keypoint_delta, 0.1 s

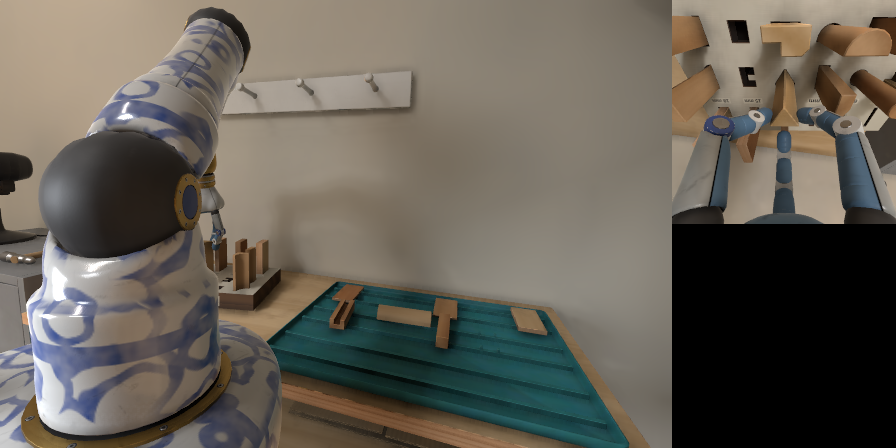R -322 187 848, 2 99 17, -80 -8 59, 27, tips 0 -23 147, 21 13 146, -15 9 144. Base. Camera 314, 0 15 99, 100 -3 0

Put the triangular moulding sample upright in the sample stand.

R501505500488499508511502491t500506498i495492497m500500500
